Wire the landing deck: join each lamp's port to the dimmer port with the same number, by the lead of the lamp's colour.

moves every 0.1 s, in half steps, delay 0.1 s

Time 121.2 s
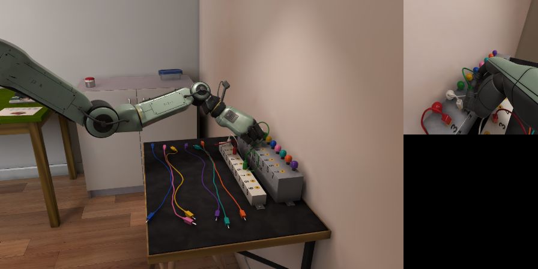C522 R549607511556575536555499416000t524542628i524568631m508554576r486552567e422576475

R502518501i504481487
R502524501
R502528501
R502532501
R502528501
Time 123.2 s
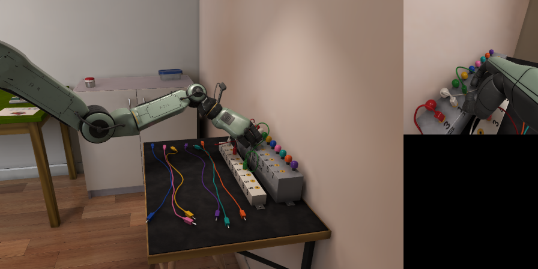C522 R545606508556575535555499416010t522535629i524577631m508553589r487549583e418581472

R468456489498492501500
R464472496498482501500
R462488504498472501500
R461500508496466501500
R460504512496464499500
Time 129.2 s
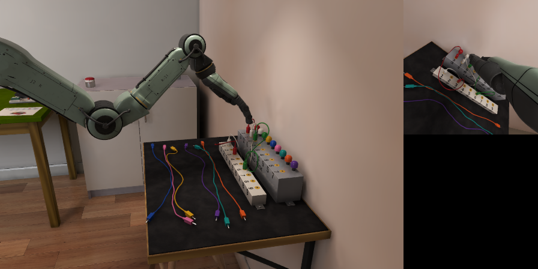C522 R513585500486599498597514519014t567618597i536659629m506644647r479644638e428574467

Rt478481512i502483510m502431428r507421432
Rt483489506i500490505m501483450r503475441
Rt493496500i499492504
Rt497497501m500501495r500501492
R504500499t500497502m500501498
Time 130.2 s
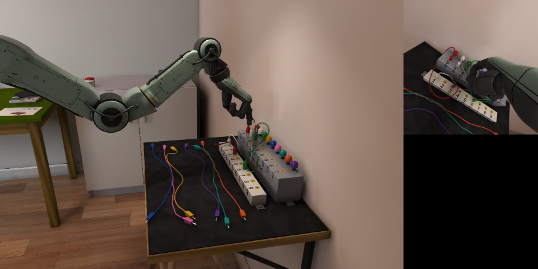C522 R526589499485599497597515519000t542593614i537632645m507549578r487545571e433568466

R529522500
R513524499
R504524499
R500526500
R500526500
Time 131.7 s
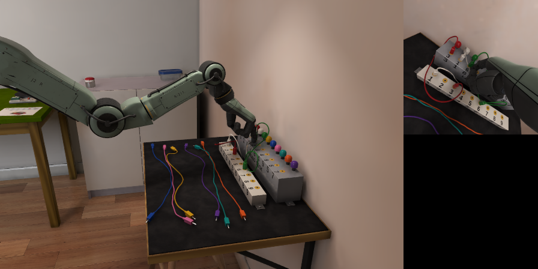C522 R528605500487599498597513519000t542593614i537634644m507549578r487545571e430573465

R488502522
R494500523i500496502
R496492522i501496502
R499480518i502496502
R502464509i502497501
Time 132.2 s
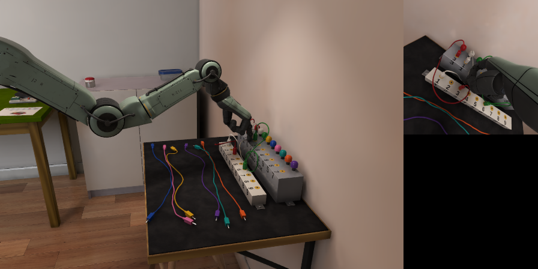C522 R526604505487599498597514519000t542593614i536631646m507549578r487545571e429572467

R502452501i501500500
R502448499i500502499
R501450496
R494460482
R489472464
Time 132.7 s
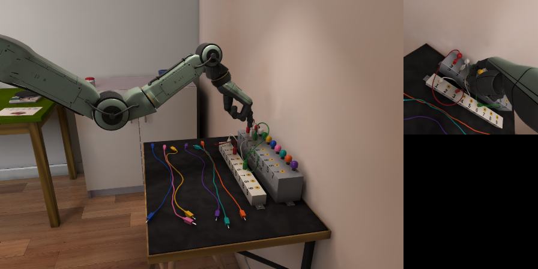C522 R526591505487599498597514519000t542593614i537631645m507549578r487545571e433568469

R485486442
R481496424
R477502417
R476502419
R478500422
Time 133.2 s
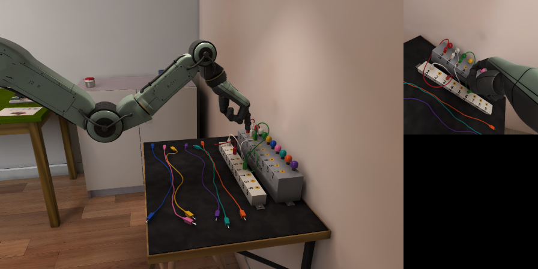C522 R521589486487599498597513519000t542593614i537631645m507549578r487545571e430574460

R479500424
R488500453
R497500487
hold
hold
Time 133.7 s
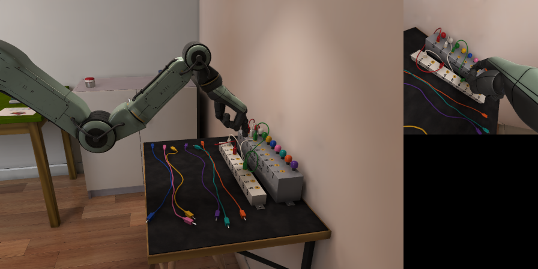C522 R517589474487599498597514519000t542593614i537631645m507549578r487545571e428578452

R508502531
R518504563
R522506579498500499500
R520508578
R520508572
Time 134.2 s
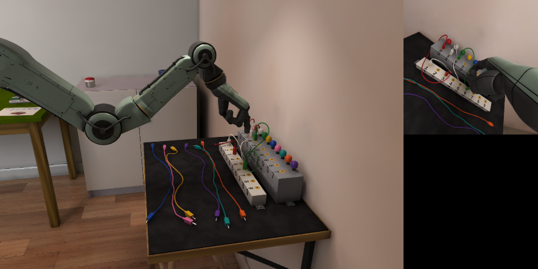C522 R521590487486599497597515519000t542593614i537631645m507549578r487545571e430575458

R520506565
R514512549
R508518531
R505522514
R503524503
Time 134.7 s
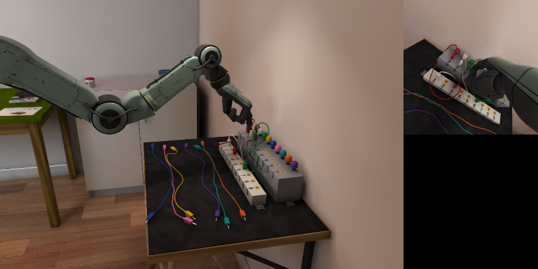C522 R525594501486599497597514519000t542593614i537631645m507549578r487545571e432570466

R502526501
R502526501
R502526501
R500526500
R501526502
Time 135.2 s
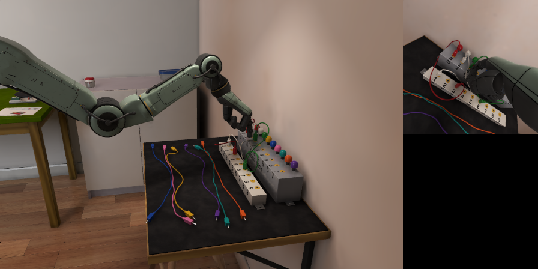C522 R526601501486599497597514519000t542593614i537631645m507549578r487545571e430572466

R503522505
R501514511
R499506518
R502504523
R508502523
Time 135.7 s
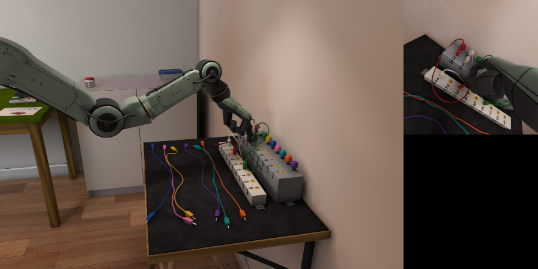C522 R526605504487599497597514519000t542593614i536632645m507549578r487545571e429573467

R513500520
R515496514
R506478508
R496460501i501501500
R489452495
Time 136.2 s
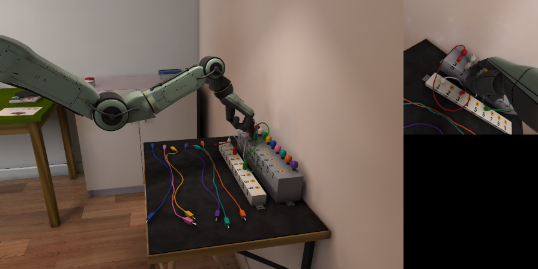C522 R529602508486599497597514519000t542593614i537631645m507549578r487545571e432568470

R482452491
R469452483i500499500
R455454475
R448454470
R450456470
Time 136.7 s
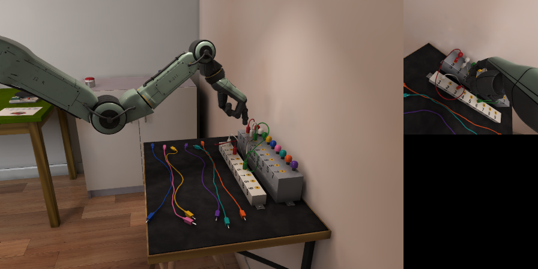C522 R520588504487599497597513519000t542593614i537631645m507549578r487545571e430571469

R470474482
hold
R500502500
hold
Ri499500500
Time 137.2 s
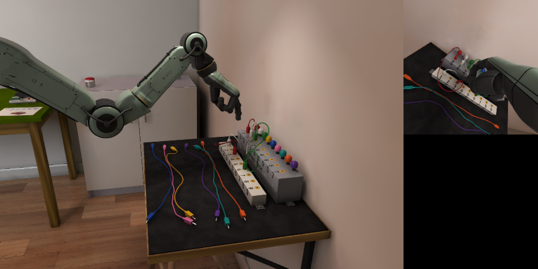C522 R515584500487599497597514519000t542593614i537631645m507549578r487545571e429573467

Rt499492509i497500501
Rt496468527i491498502m500501504r500501501
Rt489428537i490495503m501502508r500502504
Rt483417526i488494502m501501508r500501505
Rt483429507i491495501m501502507r500501506
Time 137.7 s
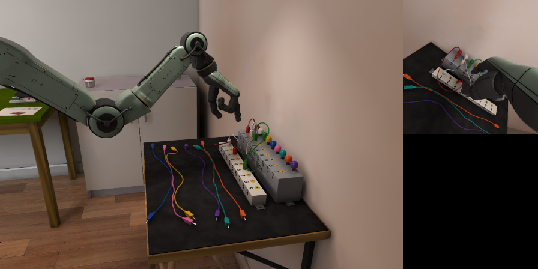C522 R515584500486599497597514519026t535544649i528629648m508550583r487546574e429573467

Rt488458495m500503505r500502505
hold
Ri499500500
hold
hold
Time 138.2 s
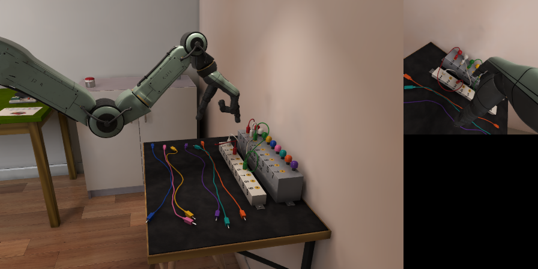C522 R515584500486599497597514519082t520487647i520625648m508553590r487548580e429573467

R512502501507514496500t500504501i500495501
R526504505515528490500t500510502i500490502
R529504506518530488500t500512501i500488501
R529504508518530488500t500512501i500488501
R529506508518532488500t500511500i500489500
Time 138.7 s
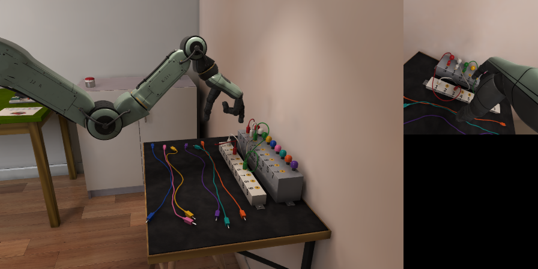C522 R520584502494599510600506501066t520498649i520613650m508553590r487548580e427574467

R529506508518530488500t499511500i499490499
R529506508518530488500t500510497i500490493
R527506507516532486500t500510490i501490487
R527506507516532486500t501510484i502491484
R527506509518530488500t502509483i502491487
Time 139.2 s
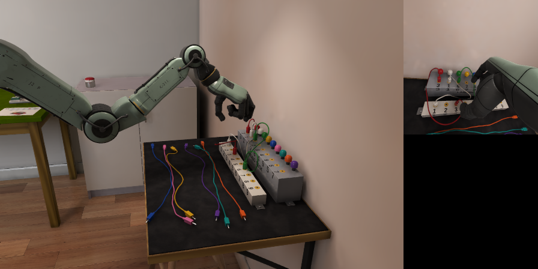C522 R530586505512595527595497468036t520518639i521593637m508553590r487548580e424578467

R527506509518530488500t502508489i502491493
R528506510518530488500t501508495i501490498
R528508510516530488500t500510499i501490500
R527508509516532488500i501490501
R527508509518532488500t500505500i500495500
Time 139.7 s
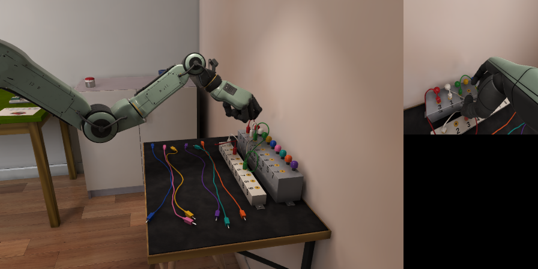C522 R538588508530589535583495444017t522530629i523579631m508553590r487548580e423578469

R527506509518530488500t500505500i500496500
R526506511518530488500t500503500i500499499
R526506511516530488500t500501498i501493497m500500498r500500499
R525510509513526489500t500498500i500499500m500499500r499500500
R519518507512522493500t500502500m500500501r500500501
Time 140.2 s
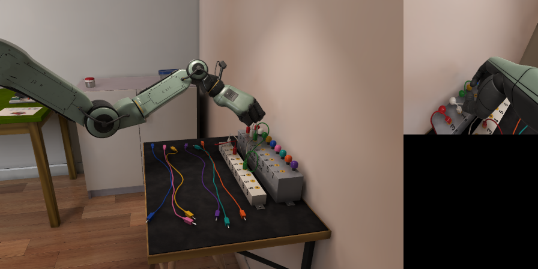C522 R546589511550578538563498422008t522535628i524572629m508553589r487548579e423576474

R513524506510516494500t500504501m500500501r500500501
R507528504505510495500t500502499i500499499
R502536501t501508496i501492496m500500497r500500497
R500538500t500501500i500501500m499500500r500500499
R500538500m500500501
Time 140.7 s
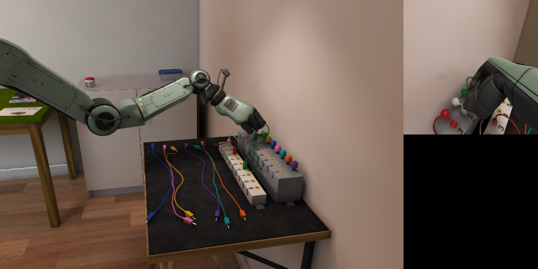C522 R549597512556574537554500416001t522541627i525569628m508553588r487548579e423575475

R501536498r500500501
R501522498r500500501
R498508499
hold
hold
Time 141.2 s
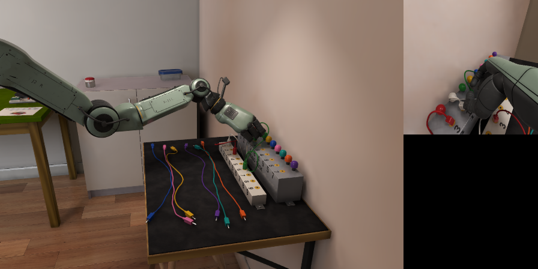C522 R549603512556574537554500416005t522539629i524574630m508553590r487548580e422576475

R506500500t500502500i500499500
R512500501t500506500i500496500
Rt500505500
Rt500504500i500495500
R500498500t500503500i500495500
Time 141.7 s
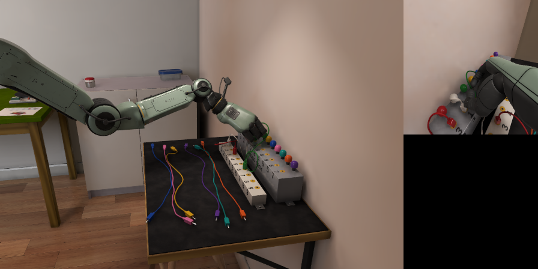C522 R551603512556574537554500416000t522544629i524570630m508553590r487548580e423575475

Ri501495500
R500502500t500499500i500495500
R501506498i500495500
R502512499i500498500
R502520501t501508497i501495497m500500498r500500499
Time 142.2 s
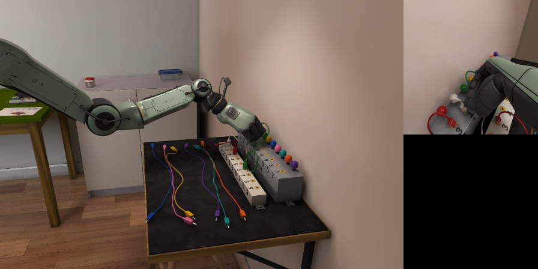C522 R551604512557574537554500416000t523543629i525563631m508553590r487548580e423575475

R500530500t502516492i503488492m500499496r500500496
R500536500t502522488i504482487
R500536500m500500496r500500496
R500536500i503483490m500500496r500500497
Rt501519491m500500496r500500497
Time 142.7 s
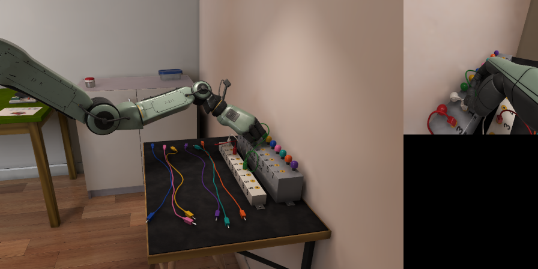C522 R551605512558573537554500416000t524547625i526562628m508552585r487548575e423574475

R499536496i503484491m500500496r500501497
hold
Rm500500496r500501497
hold
Rm500501497r500501497
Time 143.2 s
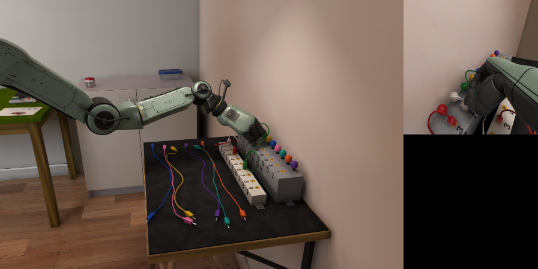C522 R551605513557573537554500416000t524547625i526562628m508552579r487550571e424574476

R499532496t501518492
R499518496t500512495i502491495m500500502r500500501
R499502496t498499500i499504500m500500507r500499506
R499500496t498490503i498513502m500499508r500497509
Rt499488503i498514502r500498508
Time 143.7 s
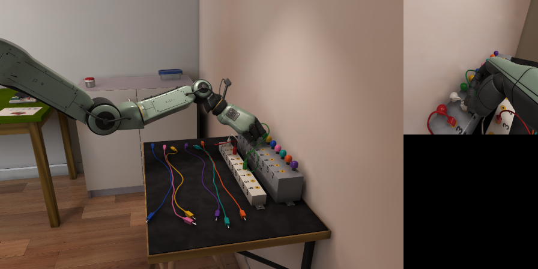C522 R551605512556574537554500416000t523546626i525565628m508552581r487549573e424575476

Rt499489503i498511502m500500503r500500505
R498500499t499493502i500504501m500500503r500501503
R489494493t500499500m500501504
R479486486t500502499i500499500
R472470482
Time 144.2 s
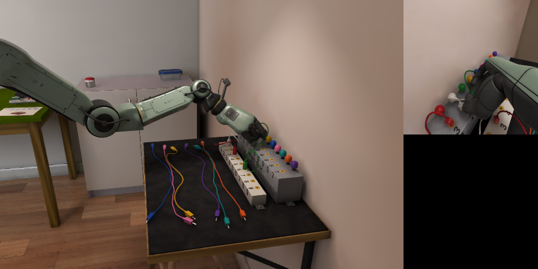C522 R549604511556574537554500416011t522534629i524577631m508552588r487549580e422576475

R470454482t500501500
R467452483498496499500
R466456489498490501500
R464476496498480501500
R462494504498472501500
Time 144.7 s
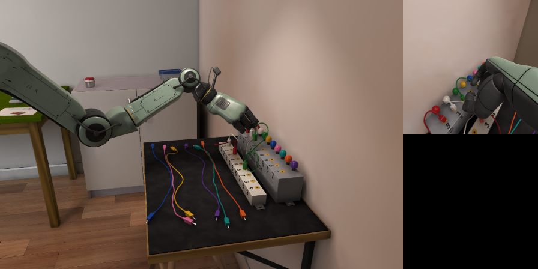C522 R540592507554574539559499419010t522536629i523577631m508553589r487549580e417582471

R459506508496466501500
R458508509496464499500
R458510511496462499500
R458510511496462501500
R460512512496464501500
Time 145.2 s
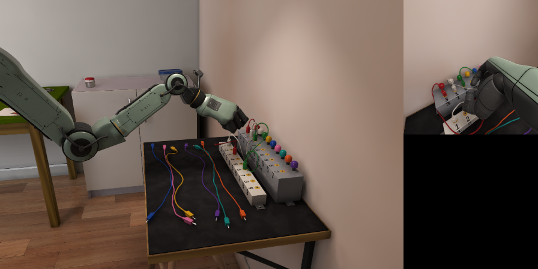C522 R527594510539576551582496443010t522536629i523577631m508553589r487549580e408591464

R461512512496464501500
R460514512496462501500
R460514510496462501500
R462516510496464501500
R463518513496464501500
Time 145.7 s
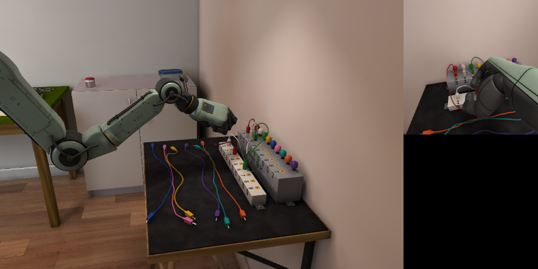C522 R515598514519579558597495475010t522536629i523577631m508553589r487549580e403595458

R463520513496462501500
R463520513498462501500
R464522511498464501500
R464524511496464501500
R466524512496464501500
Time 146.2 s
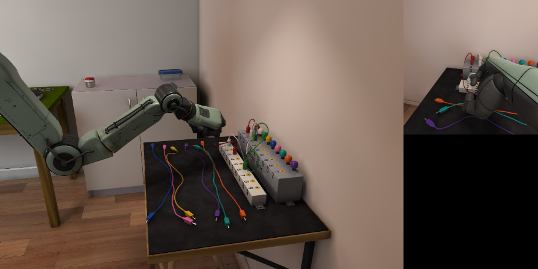C522 R504604517498582558599494511010t522536629i523577631m508553589r487549580e401597454

R466526512496464501500
R465526513496462501500
R465526513495462503500
R467526514495464503500
R467526514496464501500
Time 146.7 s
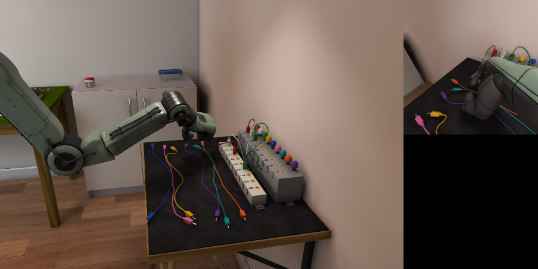C522 R493611520478584549589497545010t522536629i523577631m508553589r487549580e403596453

R465528513496464501500
R465528513496464501500
R465526513496464501500
R467524514496466501500
R479514509498478501500
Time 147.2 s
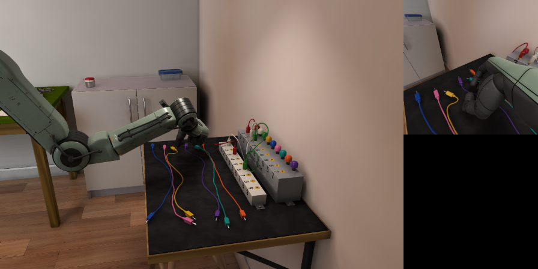C522 R483619524463586535568499573010t522536629i523577631m508553589r487549580e406594455

R493504502
hold
hold
R483512516500502500500
R466526532498504499500
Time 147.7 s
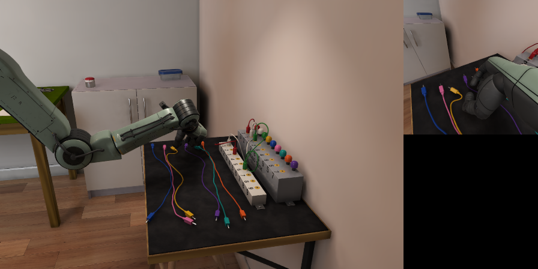C522 R481620525461586532564500577010t522536629i523577631m508553589r487549580e408593456

R459530537498504499500
R465526532501504498500
R478526519
R492522508
R495522503
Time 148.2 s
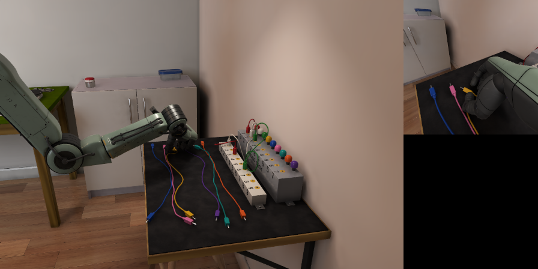C522 R473628532462587533566500575010t522536629i523577631m508553589r487549580e399597457

R497520503
R498512501
hold
R500502500
hold
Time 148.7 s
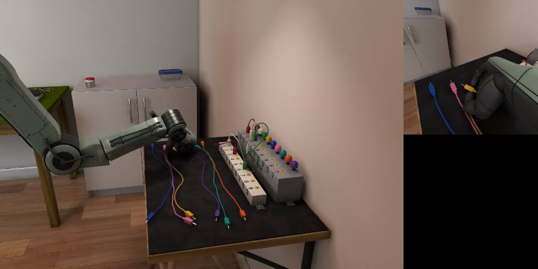C522 R472631533463587533566500575010t522536629i523576630m508553589r487549580e398598457

Rt500501500i500498500
Rt500504500i501495500
hold
Rt500504500i501495500
Ri500495500
Ri500495500
Rt500502498i501496498r500500499
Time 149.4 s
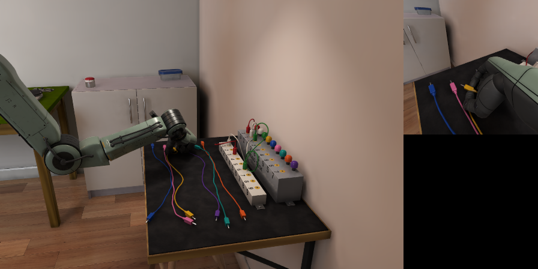C522 R472631533463587533566500575003t523540629i524570631m508553589r487549580e398598457

Rt501511494i503488493m500499497r500500497
Rt502519490i504482489m500500496r500500496
Rt502519490i503481488
Rt502520490i503480487m500500496r500500497
Rt503520490m500500496r500500497
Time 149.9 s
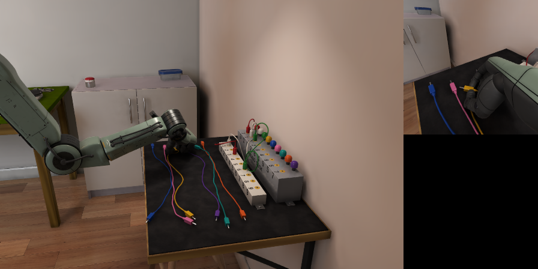C522 R472631533463587533566500575000t522542627i525568631m508553585r486549577e398598457

Ri504479486m500500496r500500497
Rm500500496r500500497
Rm500500496r500501497
hold
Rt503516492i504482489m500500497r500501497
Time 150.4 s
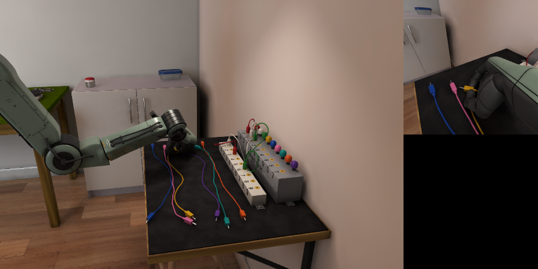C522 R472631533462587533566500575000t522543627i525568631m508553579r486549572e398598457

Rt502512495i503486492m500500497r500501497
Rt502510496i503488493m500501497r500501497
Rt501509497i501489494r500501497
Rt501509496m500501500r500501498
hold
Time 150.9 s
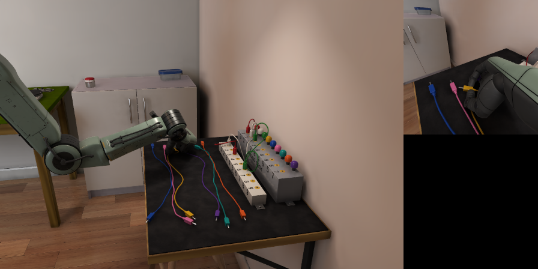C522 R472631533462587533566500575000t522543628i527568632m508554575r486551568e398598457

hold
hold
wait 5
Rt502510496i502488493
Rt502512495i502486492
Rt502514493i503484490
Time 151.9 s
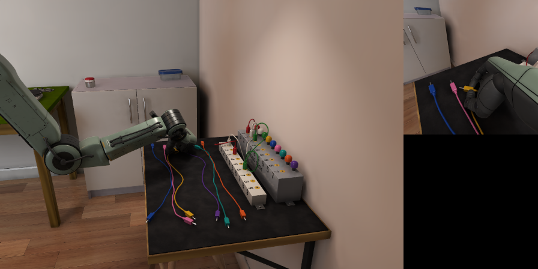C522 R472631533462587533566500575000t522543628i524568632m508554575r486552567e398598457

Rt503516492i504483489
Rt503518491i504481488
Rt503514494i503485491
R500492500t503515493i504484490
R502470501497500497500t502513494i503486491
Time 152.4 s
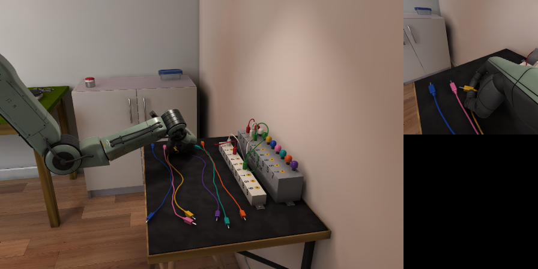C522 R472631533462587533566500575000t522543628i524568632m508554575r486552567e398598457

R506454500492500490500t502510496i503488493
R516454496488500482500t502511495i503487492
R526462495486500475500t503514494i503484491
R533468492483500473500t502516492i502482489
R535470493479500471500t502513494i502485491
